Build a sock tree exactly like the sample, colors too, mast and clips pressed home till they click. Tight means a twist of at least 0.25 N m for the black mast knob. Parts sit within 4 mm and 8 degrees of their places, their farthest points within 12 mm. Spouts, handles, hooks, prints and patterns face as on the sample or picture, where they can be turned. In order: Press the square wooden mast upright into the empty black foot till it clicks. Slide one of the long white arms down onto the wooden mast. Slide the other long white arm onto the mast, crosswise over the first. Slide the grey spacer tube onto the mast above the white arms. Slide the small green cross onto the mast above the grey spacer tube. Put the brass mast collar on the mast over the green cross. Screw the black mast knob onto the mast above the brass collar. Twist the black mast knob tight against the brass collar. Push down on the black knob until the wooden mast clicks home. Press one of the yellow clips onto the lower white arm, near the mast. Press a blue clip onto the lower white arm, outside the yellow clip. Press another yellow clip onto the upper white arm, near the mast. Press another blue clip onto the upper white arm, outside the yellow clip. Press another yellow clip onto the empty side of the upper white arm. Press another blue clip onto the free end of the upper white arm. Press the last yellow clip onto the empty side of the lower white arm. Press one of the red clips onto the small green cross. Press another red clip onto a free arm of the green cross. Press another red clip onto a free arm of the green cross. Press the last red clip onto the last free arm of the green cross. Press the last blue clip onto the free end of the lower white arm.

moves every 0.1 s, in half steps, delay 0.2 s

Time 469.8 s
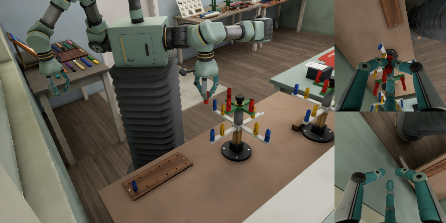C533 R368614488500600500584500446026t500479646i518510646m481510647e417511514 L529618457499600500425500566007t500510645i512493645m490495646e586572493

L628468546502404500500m522509485
L628474546502404500500
L620486545500410498500
L609498540500416498500
L592518534500426498500
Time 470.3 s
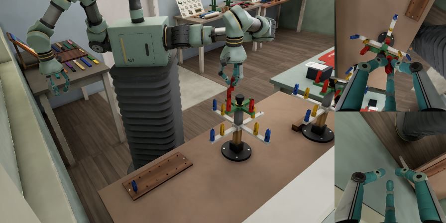C533 R368614489500600500584500446026t500479646i518510646m481510647e417511514 L557611466499600500400499502007t500510645i512493645m491495646e597579515

L575534526502436498500
L555554520502448498500e512526551
L536566514502460498500e507520544
L519562510500476498500e506512538
L507548505
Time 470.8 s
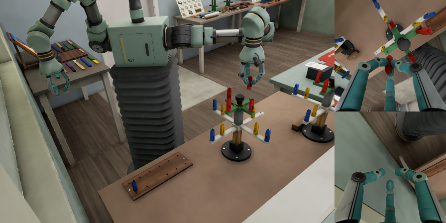C533 R368614488500600500584500446026t500479646i518510646m481510647e417511514 L575620473500600500413500451007t500510645i512493645m491495646e601589532

L500526504
L498510502
hold
Lt500488494i478509487m523508486
hold
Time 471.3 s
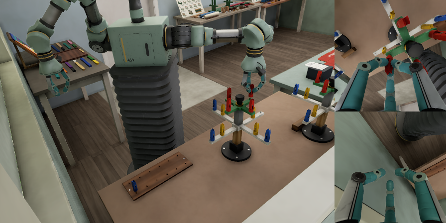C533 R368614489500600500584500446026t500479646i518510646m481510647e417511513 L576626473500600500415500447007t500510645i512493645m491495646e602590535

hold
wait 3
L496500502500498500500
L494502501
L492506501502496498500
L492506501
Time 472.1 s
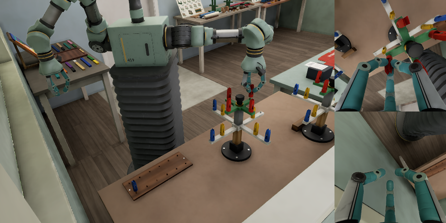C533 R368614489500600500584500446026t500479646i518510646m481510647e417511513 L576627473500600500415500447007t500509645i512493646m491494646e602590535

L494504503t500489494i477509486m523509485
L496502502
L498504502
L498506502
L498506504
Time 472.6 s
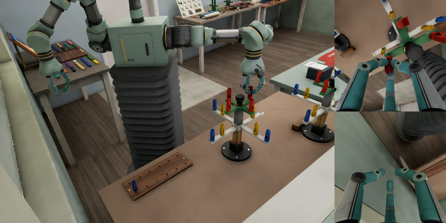C533 R368614488500600500584500446026t500479646i518510646m481510647e417511513 L575628473501600501416501445007t500509645i512493646m491494646e602590534

L498504504
L498502504
hold
hold
hold
